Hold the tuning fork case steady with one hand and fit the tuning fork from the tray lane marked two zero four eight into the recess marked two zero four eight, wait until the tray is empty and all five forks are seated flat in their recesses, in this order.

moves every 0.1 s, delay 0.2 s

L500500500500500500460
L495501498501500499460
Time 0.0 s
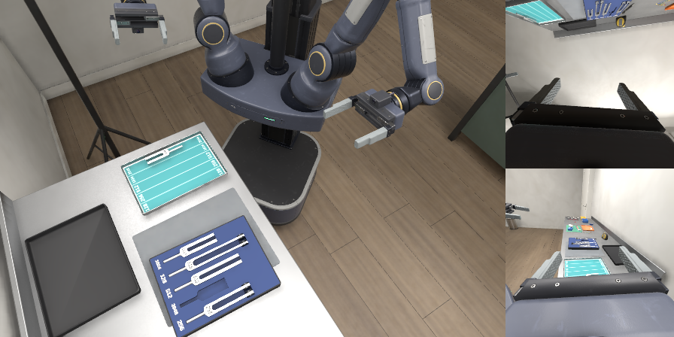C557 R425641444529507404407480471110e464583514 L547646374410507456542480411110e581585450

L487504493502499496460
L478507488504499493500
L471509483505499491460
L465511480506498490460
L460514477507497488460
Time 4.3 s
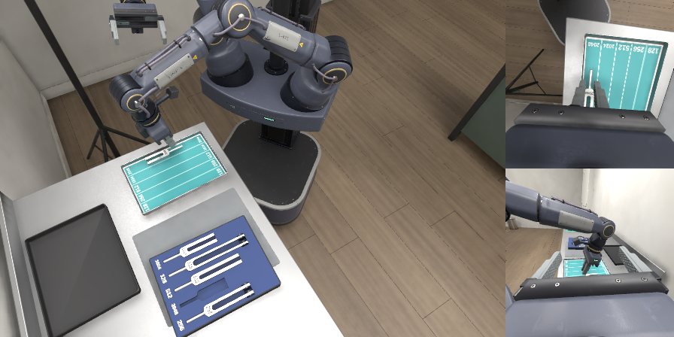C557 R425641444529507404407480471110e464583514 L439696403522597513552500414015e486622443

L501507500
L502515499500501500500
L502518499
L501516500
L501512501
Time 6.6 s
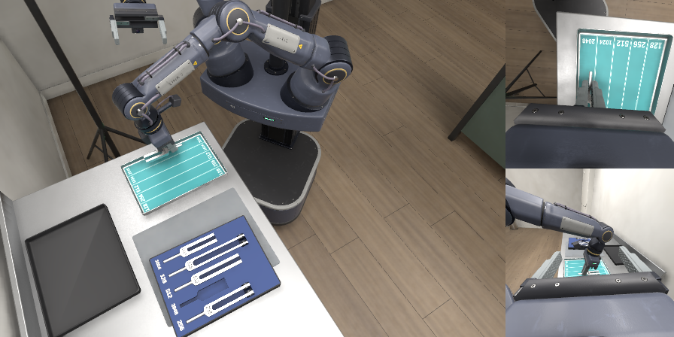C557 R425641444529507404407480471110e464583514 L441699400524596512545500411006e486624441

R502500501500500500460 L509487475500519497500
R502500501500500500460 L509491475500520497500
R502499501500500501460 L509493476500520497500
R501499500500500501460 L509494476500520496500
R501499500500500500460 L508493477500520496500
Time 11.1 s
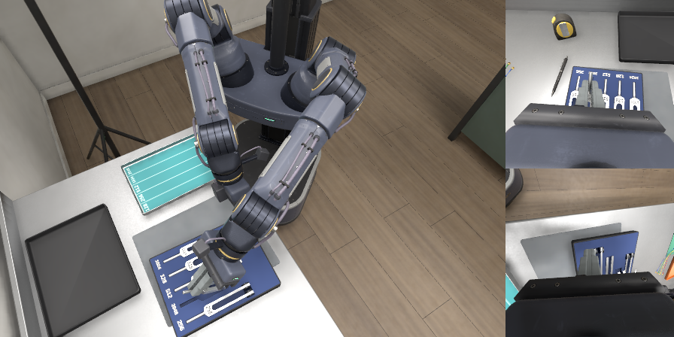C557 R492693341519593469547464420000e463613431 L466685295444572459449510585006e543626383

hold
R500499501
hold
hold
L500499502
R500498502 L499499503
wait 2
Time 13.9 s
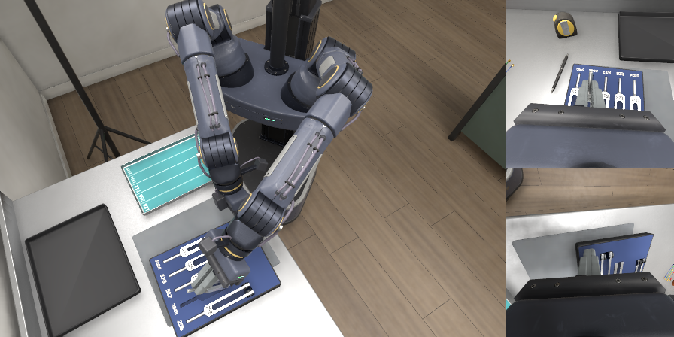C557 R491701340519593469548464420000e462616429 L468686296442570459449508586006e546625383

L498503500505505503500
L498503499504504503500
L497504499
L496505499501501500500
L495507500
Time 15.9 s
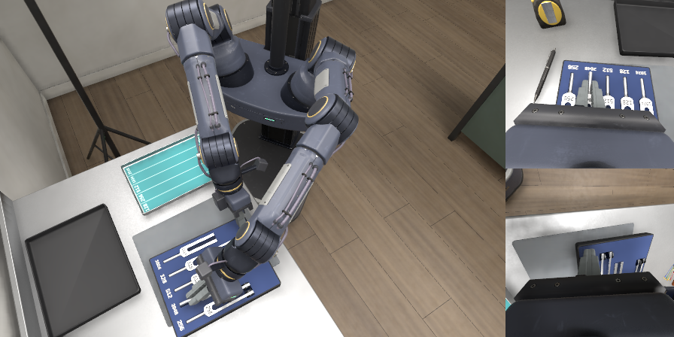C557 R491701340519593469548464420000e462616429 L463699294437571468455500589006e542641377

hold
L500500501500500500510
L500500501500500500509
hold
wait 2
L500499501
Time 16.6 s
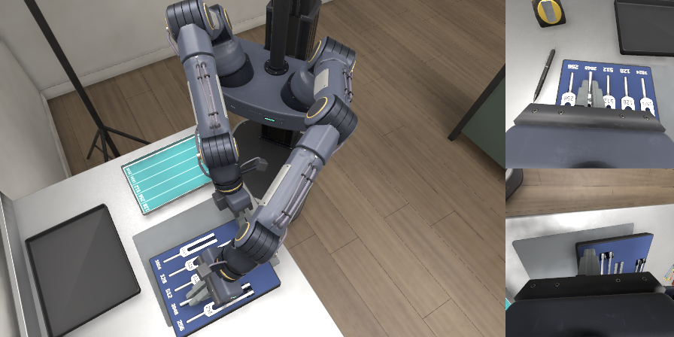C557 R491701340519593469548464420000e462616429 L463700294437571468455500589015e542641377

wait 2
L502495502
L504492503
L508494505
L511498507
L511501506
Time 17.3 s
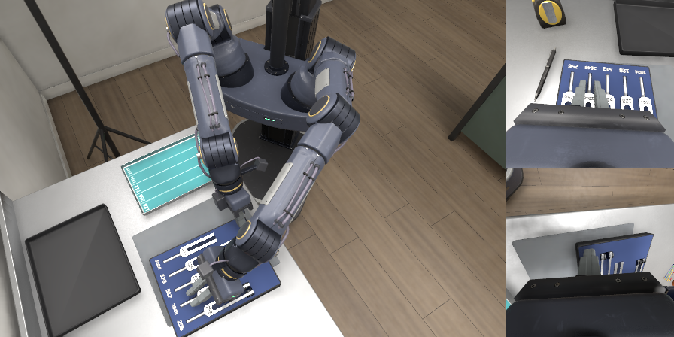C557 R491701340519593469548464420000e462616429 L465698295437571468455500589015e544638377

L508502505
L504504503
L501503502
L500503502
L500503502500500500500
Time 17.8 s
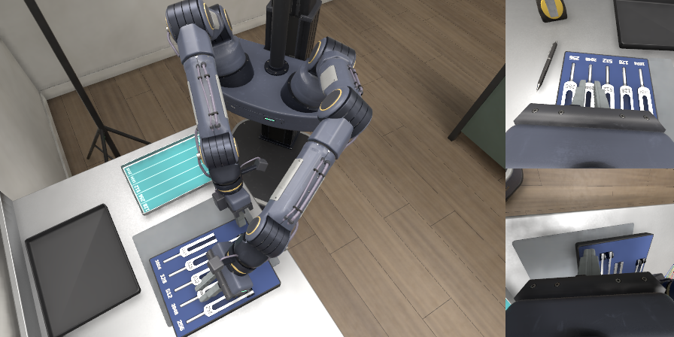C557 R491701340519593469548464420000e462616429 L468699296437570468455500589015e548636378

hold
hold
R500494501500500500540 L500494501500500499540
R500485502500500500540 L500484502500500499540
R500474505500500500540 L501473505500500500540
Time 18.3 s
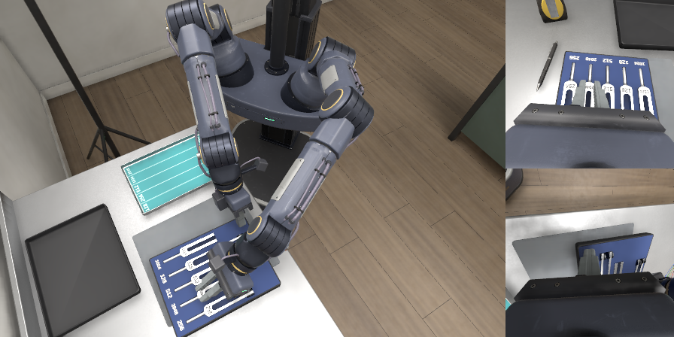C557 R491701340519593469548464420000e462616429 L468699297436570468455500589015e549635378

R499470510500500500540 L504470509500500500540
R498472513500500500540 L506473511500500500537
R498476515500500500540 L506477513
R499482514500500500534 L506481512
R499486511 L505485510
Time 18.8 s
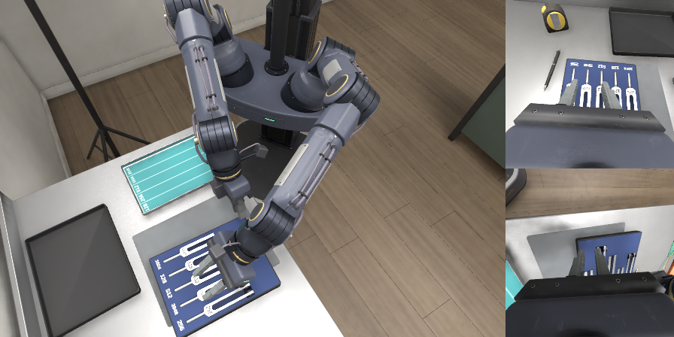C557 R490688344518593469548464420034e461608436 L470686300437570468455500589055e552625382

R499492507 L503492506
R499497503
hold
hold
L499499502
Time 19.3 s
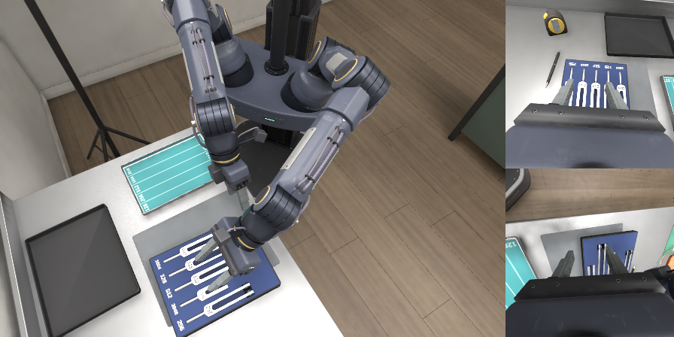C557 R490683348518593469548464420060e460605439 L472681303437570468455500589060e554622384

hold
hold
L500499501
hold
hold
hold
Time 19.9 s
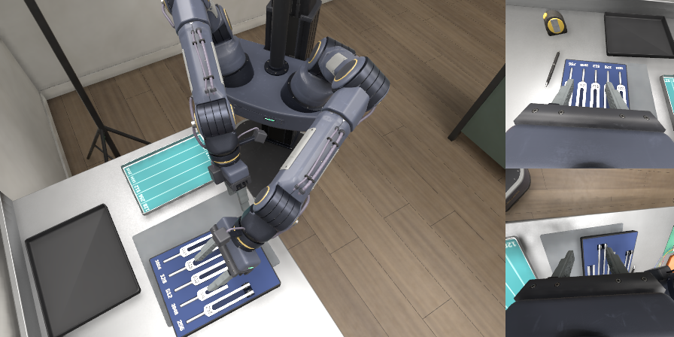C557 R490683348518593469548464420060e460605439 L472681303437570468455500589060e554622384

hold
hold
hold
hold
hold
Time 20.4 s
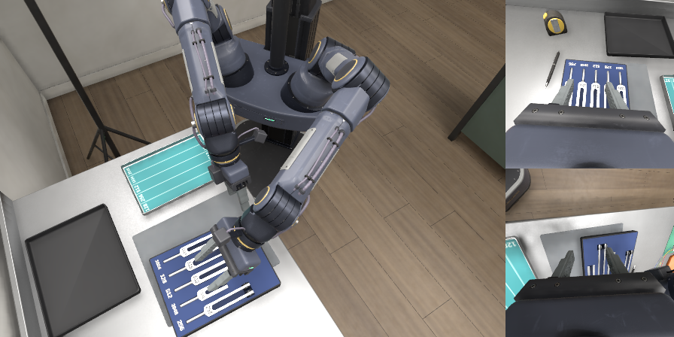C557 R490683348518593469548464420060e460605439 L472681303437570468455500589060e554622384

hold
hold
hold
hold
hold
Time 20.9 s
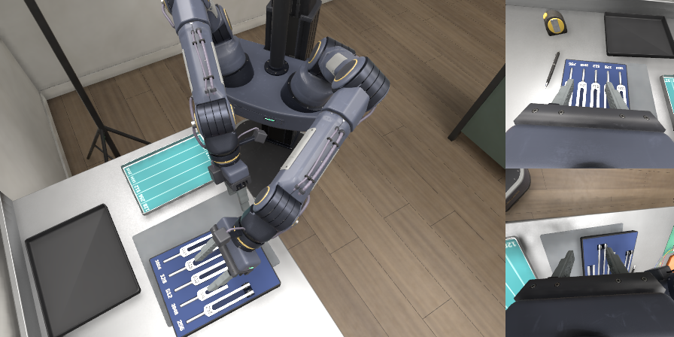C557 R490683348518593469548464420060e460605439 L472681303437570468455500589060e554622384

hold
hold
hold
hold
hold
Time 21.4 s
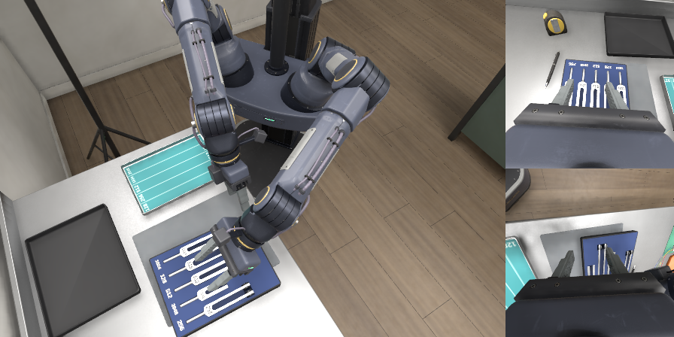C557 R490683348518593469548464420060e460605439 L472681303437570468455500589060e554622384

done
